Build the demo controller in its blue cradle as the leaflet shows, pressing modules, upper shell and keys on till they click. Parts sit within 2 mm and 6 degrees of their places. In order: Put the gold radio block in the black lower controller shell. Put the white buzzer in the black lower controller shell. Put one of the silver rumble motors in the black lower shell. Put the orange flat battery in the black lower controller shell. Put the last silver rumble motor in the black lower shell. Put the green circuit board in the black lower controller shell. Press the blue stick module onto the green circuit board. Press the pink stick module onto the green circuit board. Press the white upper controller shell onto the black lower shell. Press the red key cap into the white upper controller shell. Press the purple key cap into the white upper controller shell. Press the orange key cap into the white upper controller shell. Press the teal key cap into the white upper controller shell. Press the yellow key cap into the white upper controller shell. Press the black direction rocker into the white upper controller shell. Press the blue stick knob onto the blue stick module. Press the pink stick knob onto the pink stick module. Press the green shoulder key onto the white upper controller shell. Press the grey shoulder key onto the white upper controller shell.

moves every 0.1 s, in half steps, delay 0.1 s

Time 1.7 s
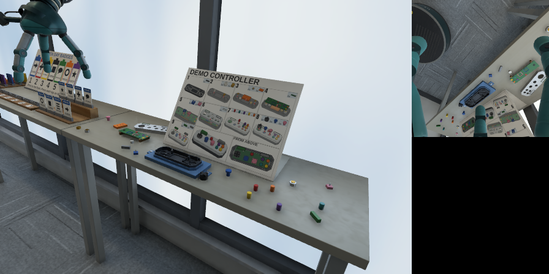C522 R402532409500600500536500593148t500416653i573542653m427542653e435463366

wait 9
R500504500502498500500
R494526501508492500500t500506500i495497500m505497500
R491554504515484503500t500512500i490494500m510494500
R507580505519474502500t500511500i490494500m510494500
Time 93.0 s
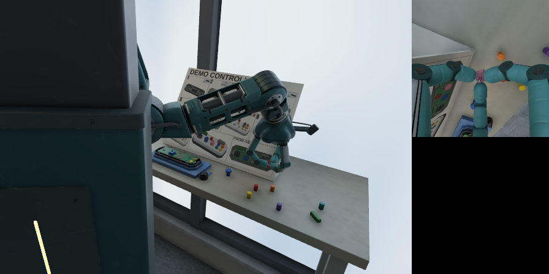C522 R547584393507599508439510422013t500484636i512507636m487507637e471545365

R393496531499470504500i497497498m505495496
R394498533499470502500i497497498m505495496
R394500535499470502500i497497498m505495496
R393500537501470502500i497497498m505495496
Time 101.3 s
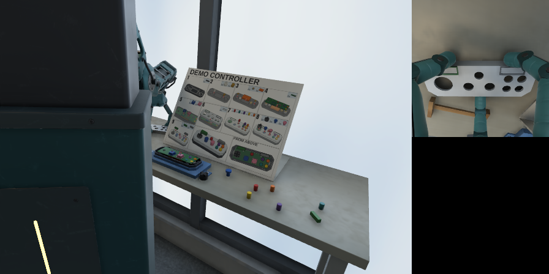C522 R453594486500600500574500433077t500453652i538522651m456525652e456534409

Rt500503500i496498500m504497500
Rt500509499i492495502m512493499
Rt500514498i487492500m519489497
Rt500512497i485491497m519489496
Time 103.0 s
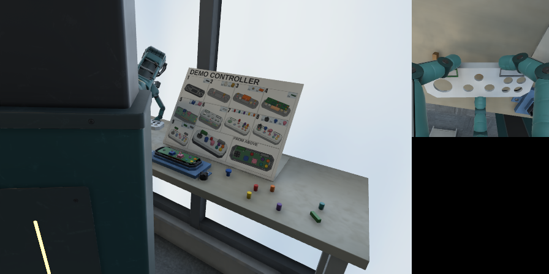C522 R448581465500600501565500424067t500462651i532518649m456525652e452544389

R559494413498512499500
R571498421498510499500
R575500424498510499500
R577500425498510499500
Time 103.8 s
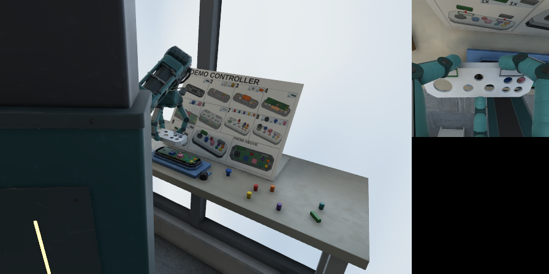C522 R475579432500600501552501415067t500462651i532518649m456525652e451548366

R553510443498508499500
R534514464
R517516484498504499500
R506512495
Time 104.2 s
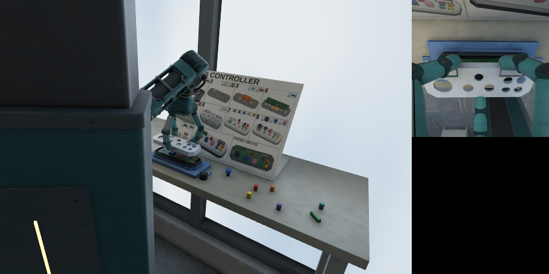C522 R486581420500600501547501412067t500462651i532518649m456525652e450548362

hold
hold
hold
R500502500496498501500
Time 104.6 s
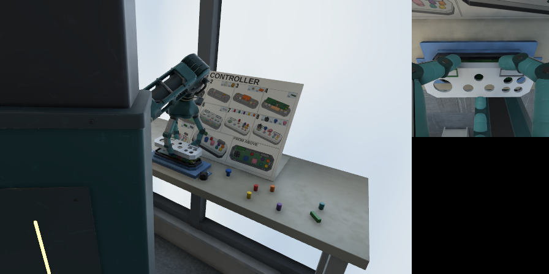C522 R486582420500600500546500411067t500462651i532518649m456525652e449548362

R502506501493498502500
R501512502494498500500
R500518500
R500518500500500500500
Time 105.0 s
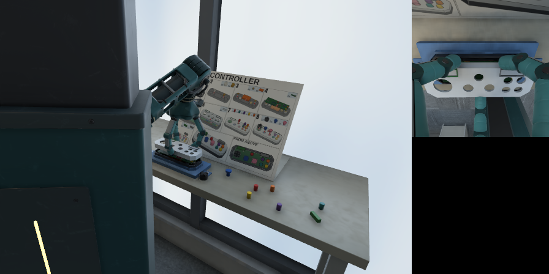C522 R486584420500600496548497412067t500462651i532518649m456525652e450548363

R500514500
R500510500
R500508500
R500508500
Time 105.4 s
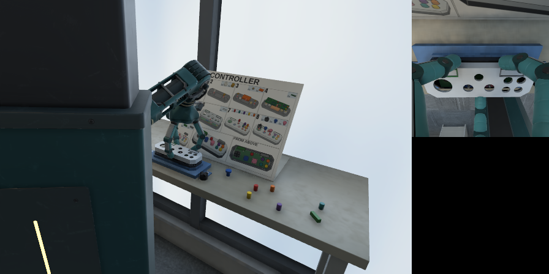C522 R486587420499600496547497412067t500462651i532518649m456525652e450548363

R498508499
R498506499
R500506500
R500506500
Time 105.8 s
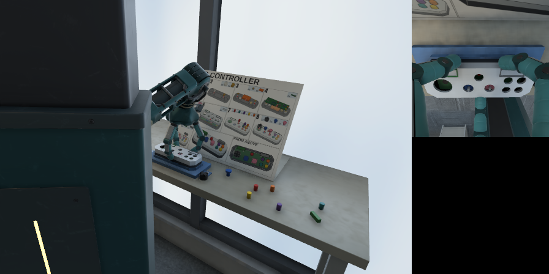C522 R486588420499600496547497412067t500462651i532518649m456525652e449548362

R499508498
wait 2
R500502500t500506499m519489497
R500498500t500502500i494497499m514492498
Rt500493501i505503502m506497500
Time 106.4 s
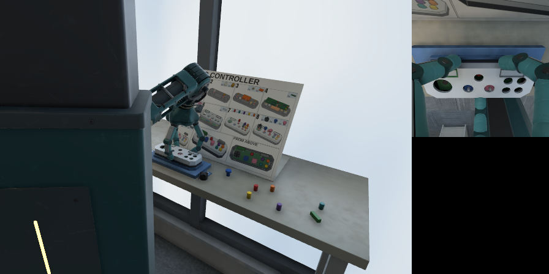C522 R486588420499600496547497412067t500462651i531518649m456525652e450548362

R500496500t500488501i512507503m500500501
R500484500t500488501i513507503
R500472500t500491501i511507502
R500466500t500497500i504502500m500500499
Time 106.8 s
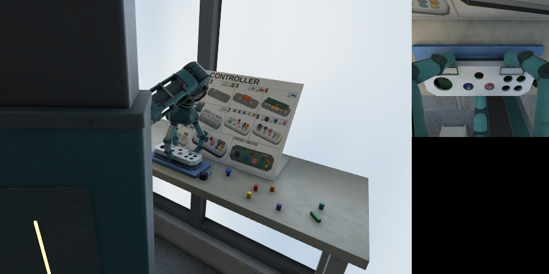C522 R486586420500600496547497412084t500449652i543525653m456526653e450548363

R500468500
R500478500t500501500
Ri499500500
hold
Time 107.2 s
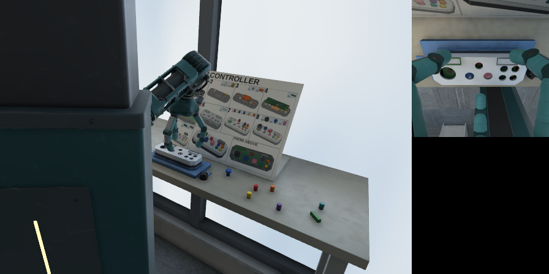C522 R486581420500600497547497412087t500448652i545526652m456526652e451548364

hold
R511484493500504500500t500506500i495497500m505497500
R525468485500510500500t500511495i491495495m510494494
R551472469500518500500t500512492i490494492m510494492
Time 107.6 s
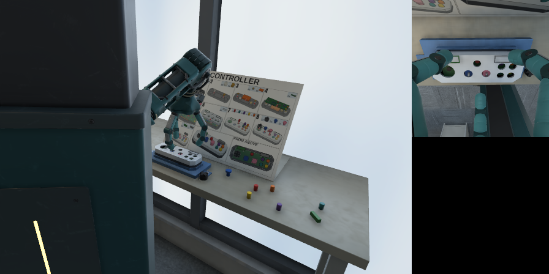C522 R488579419499600497546497411080t500452653i542524652m458524652e452548364

R571488452500522500500t500511488i490494488m510494488
R584504443501522498500t500512488i489494488m510494489
R586510444501522498500t500510492i490494492m510494493
R586512444501522498500i491495497m509495497
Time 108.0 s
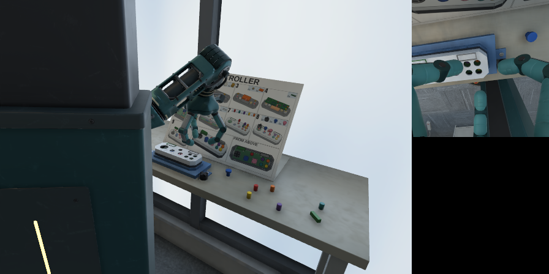C522 R502577409499600498532498405047t500468638i528516638m473516638e456548366

R584514443501522498500t500503499i492495499m509495499
R586514444501520498500t500502500i495497500m505497500
R586514444501520498500t500503500i495497500m505497500
R586514444501522498500t500505500i496498500
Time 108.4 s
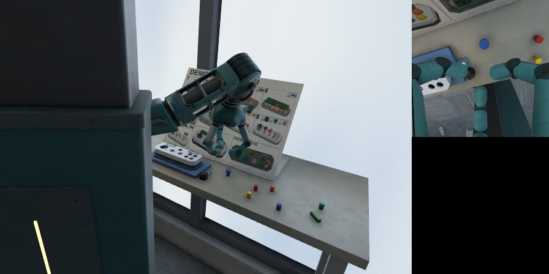C522 R520579398499600499517499401030t500473637i519511637m481511637e463547366

R583518445501522498500t500505500
R575528451501520498500t500505500
R563536458501518498500t500505500
R540538472499514498500t500501499i498499499m502499499
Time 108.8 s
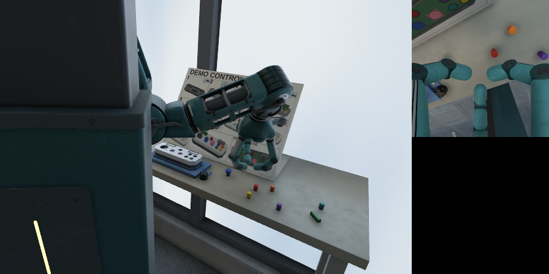C522 R536584387499600500502500400022t500479637i516509637m484509637e473545364

R519532487499510498500t500502498i495497497m505497497
R505520497t500501500i500500499m501500500
Ri501501501m499501501
hold
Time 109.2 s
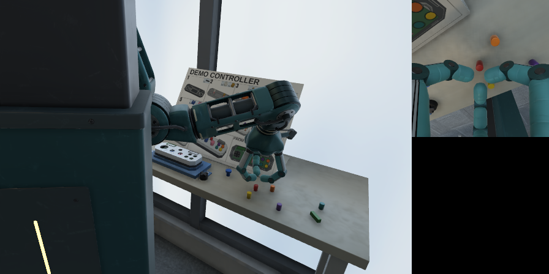C522 R540590384500600500496500400016t500482636i514508635m487508636e475544363

hold
R500516500
R502530501
R500530500
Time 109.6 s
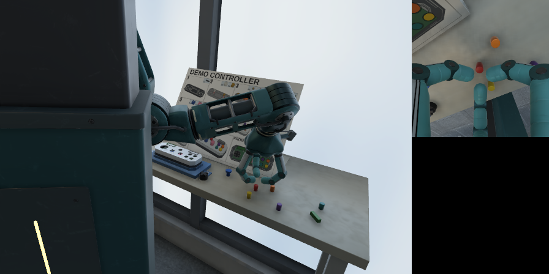C522 R540593384500600500496500400018t500482636i515509637m485509637e474544363

R500520500
hold
R500504500
hold
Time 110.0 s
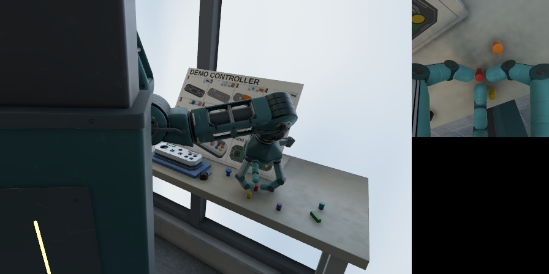C522 R540596384500600500496500400019t500482636i515509637m485509637e474544363

hold
Rt500503500i497499500m503499500
Rt500505500i496497500m504497500
Rt500505500
Rt500504500i495497500m505497500
Rt500504500i495497500m505497500
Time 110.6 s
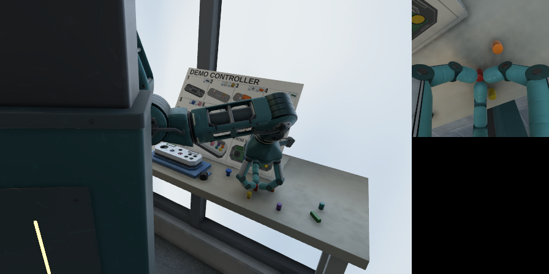C522 R540596384500600500496500400009t500487636i511506637m489507637e474544363

Rt500504500i495497500m505497500
Rt500501499i498499498m502499498
Rt500502497i496498495m505497495
Rt500503497i495497495
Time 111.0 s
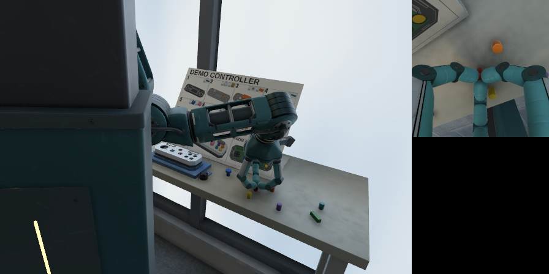C522 R540595384500600500496500400006t500488637i509505637m490506637e474544363

Rt500503498i496498497m504498497
hold
hold
R498484501
R493466504
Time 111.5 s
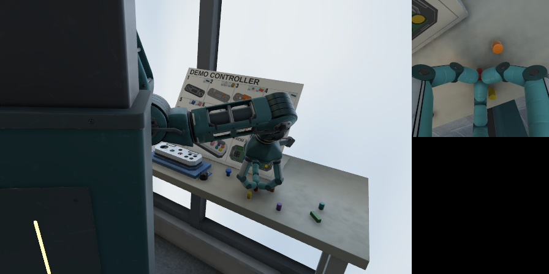C522 R540596384500600500496500400006t500488636i509505637m490506637e474544363

R469452520
R441452539
R418462553
R410476559t500503498m504497497
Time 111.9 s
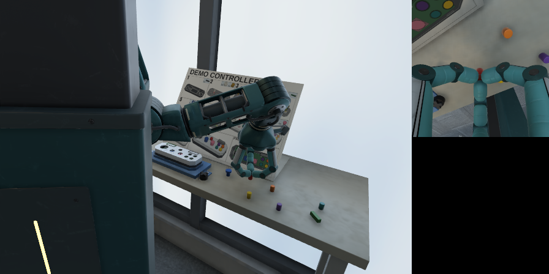C522 R534587388500600500496500400006t500488637i509505637m490506637e470546364

R405484559t500504497i495497496m505497496
R407484560
R407484560
R407486560
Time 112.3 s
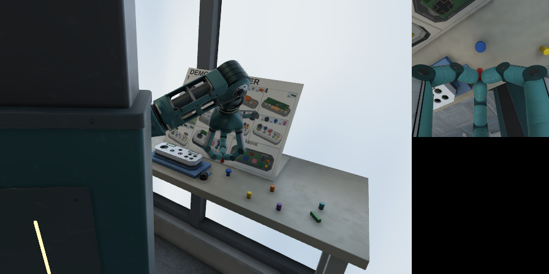C522 R515583401501600499496499400006t500488636i509505637m490506637e455548364

R405486559
R408488558
R415494554
R431504544
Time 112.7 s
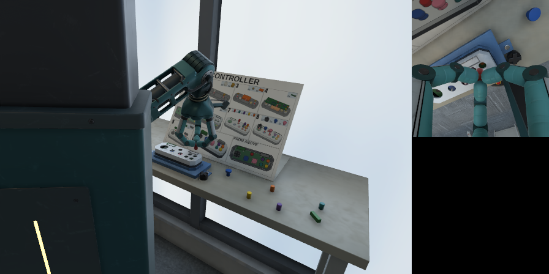C522 R496580413501600499496499400006t500488636i509505637m490506637e446548360

R457516527
R482522511
R495516503t500503498i497497497m504497497
R500506500
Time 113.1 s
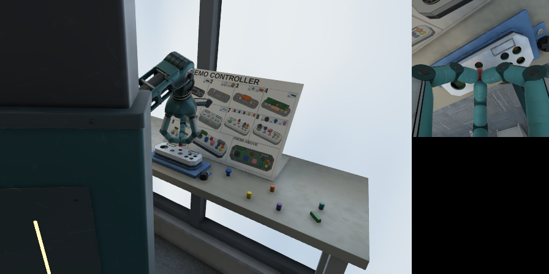C522 R486582419500600499496499400006t500488636i509505637m490506637e444548356

hold
hold
R502504501
R501510502
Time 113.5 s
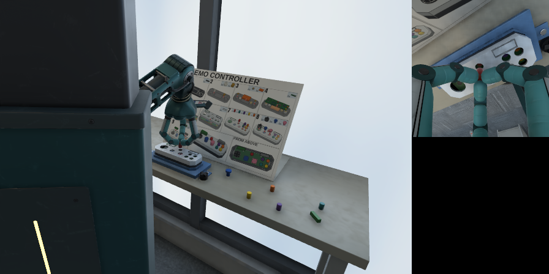C522 R485583419500600500496500400006t500488636i509505637m490506637e443548355

R499512502
R500512500
R501508498
R500506500
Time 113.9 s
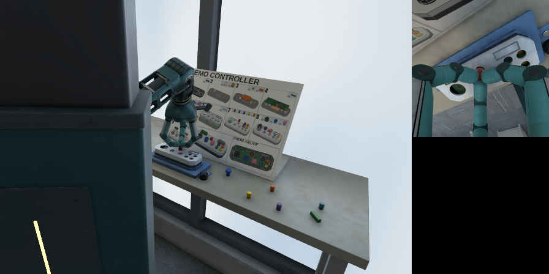C522 R486585419500600500496500400006t500488636i509505637m490506637e443548355

hold
hold
hold
R500504500t500505497i494496496m506496495
R500508500t500506495i492495494m508494493
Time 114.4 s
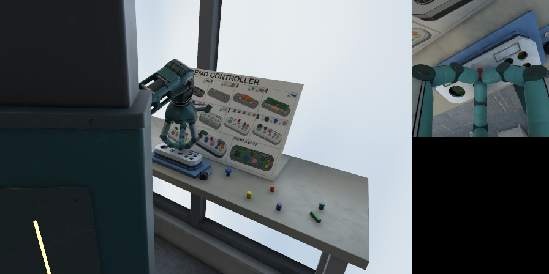C522 R486586419500600500496500400006t500488636i509505637m490506637e443548355

R501510498i492495494m509494493
R501508498i492495494m509494493
R500508500i492495494m509494493
R498510499t500507495i491494493m510494492
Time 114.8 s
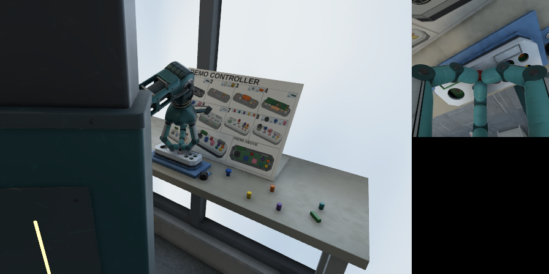C522 R486587419500600500496500400006t500488636i509505637m490506637e442548354

R499512498t500508494i490493492m511493491
Rt500509494i489493491m512492491
Ri489493491m512492491
Ri489493491m512492491
Ri489493491m512492491
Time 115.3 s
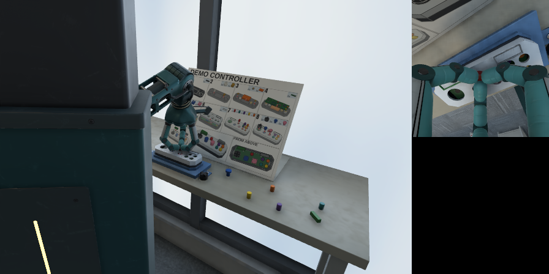C522 R486588419500600500496500400006t500488636i509505636m490506636e442547354

hold
Rt500507496i491494494m509494494
R500504500t500502499i497498498m503498498
R500498500t500499500i501500500m499500500
R500496500t500498500i501501500
R500490500t500497500i502501500m498501500
R502478499t500496500i505503500m496502500
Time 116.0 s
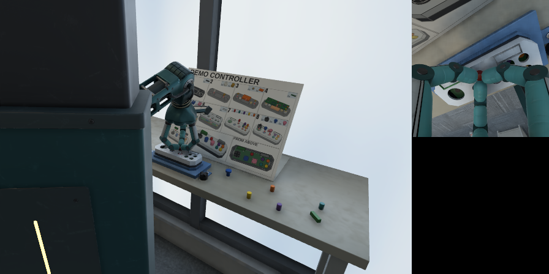C522 R486587419500600500496500400008t500486636i510506636m490506636e442548354

R509466492i505503500m495503500
R536468469t500498500
R566478447
R585490431
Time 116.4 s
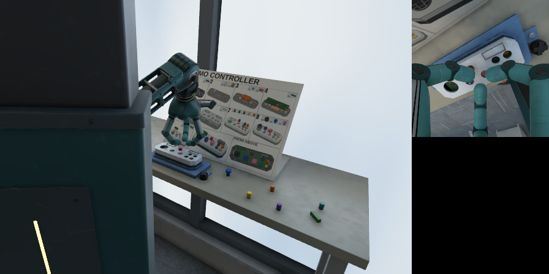C522 R490581415500600500496500400018t500483636i515509636m485509636e443548356

R589498426
R591502427
R591504427
R591506427
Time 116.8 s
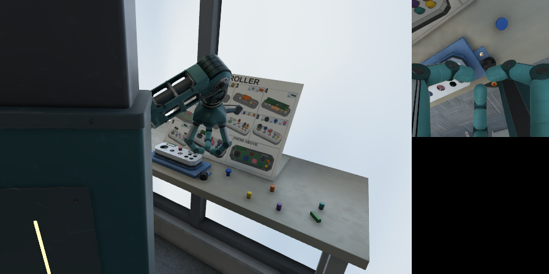C522 R511581398500600501496501400019t500483636i515509636m484509636e452548363

R589506424
R589504426
R589504426
R591504427
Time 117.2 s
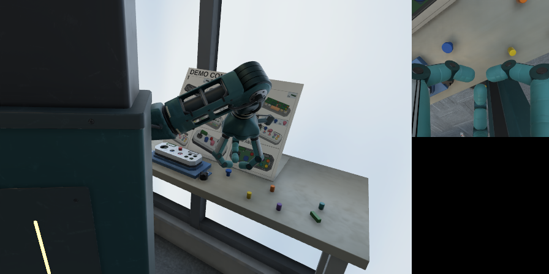C522 R530582383500600501496501400019t500483636i515509636m484509636e467546363

R588508428
R583514431
R575524437
R550532457
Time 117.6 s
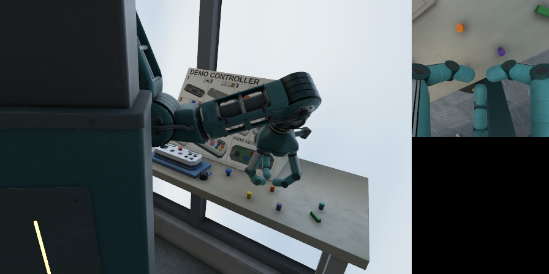C522 R545584370499600500496500400019t500483636i515509636m484509636e479543359

R528534477
R509522492
hold
hold
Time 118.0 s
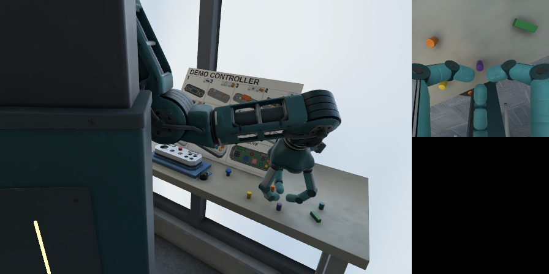C522 R551590366500600500496500400019t500483636i515509636m484509636e485540357

hold
hold
R500516500
R502530501
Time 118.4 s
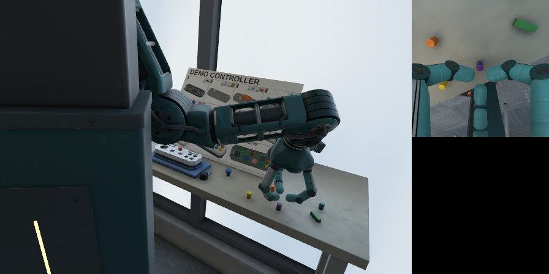C522 R551590366500600500496500400019t500483636i515509636m484509636e485540357

R500530500
R500520500
hold
R500504500
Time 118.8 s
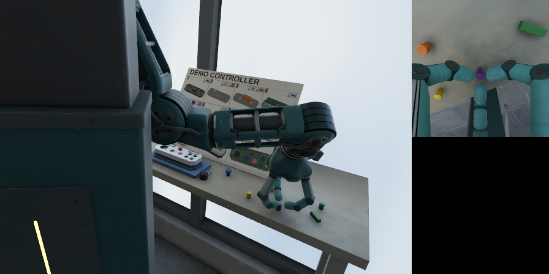C522 R551595366500600500496500400019t500483636i515509636m484509636e485540357

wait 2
Rt500503500i498499500m502499500
Rt500505500i496498500m504498500
Ri496498500m504498500
Rt500504500i496498500m504498500
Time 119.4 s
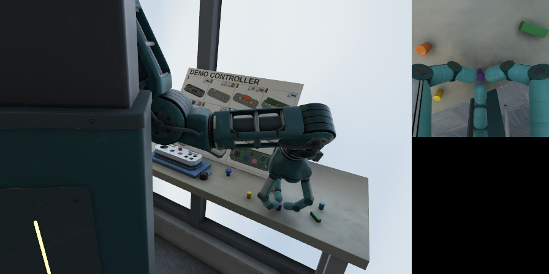C522 R551596366500600500496500400013t500486636i513507636m487508636e485540357

Rt500504500i496497500m504498500
Rt500504500i496498500m504498500
Rt500502501i498499500m502499500
Rt500501498i497498497m503498497
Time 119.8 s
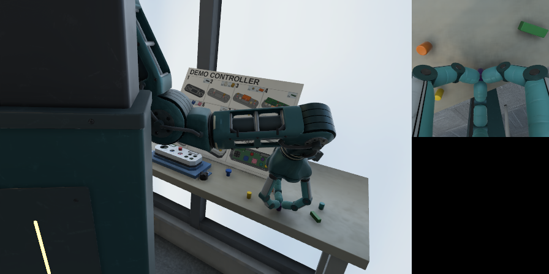C522 R551595366500600500496500400006t500490637i510506637m489506637e485540357

Rt500503497i494497495m506497495
hold
hold
hold
R499484502
